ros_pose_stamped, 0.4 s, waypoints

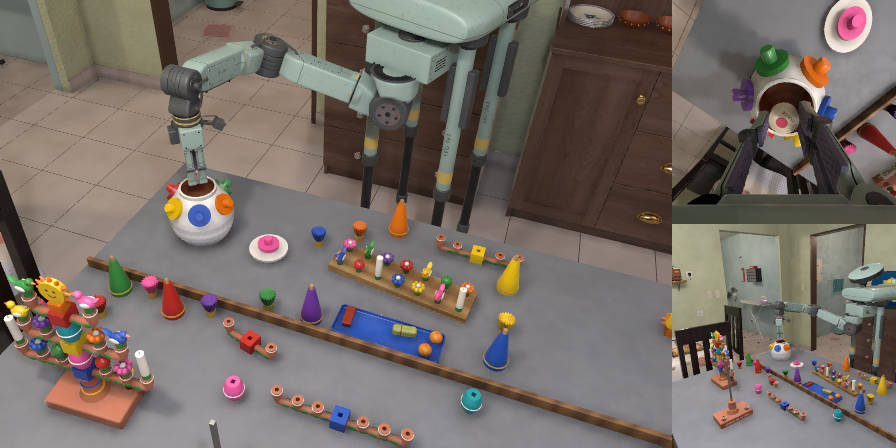R 742 -225 193, 0 0 -100, 50 87 0, 36. Base. Camera 1468 773 1085, -60 -45 -66, -63 78 3
pose: {position: {x: 0.7425, y: -0.2254, z: 0.1930}, orientation: {x: -0.258, y: -0.966, z: 0.002, w: 0.000}}
gripper: {position: 0.0364}
base: {forward: 0.0000, left: 0.0000, turn_left: 0.000}

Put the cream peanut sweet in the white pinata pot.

pose: {position: {x: 0.7431, y: -0.2240, z: 0.1540}, orientation: {x: -0.257, y: -0.966, z: 0.002, w: 0.001}}
gripper: {position: 0.0340}
base: {forward: -0.0002, left: 0.0000, turn_left: 0.000}
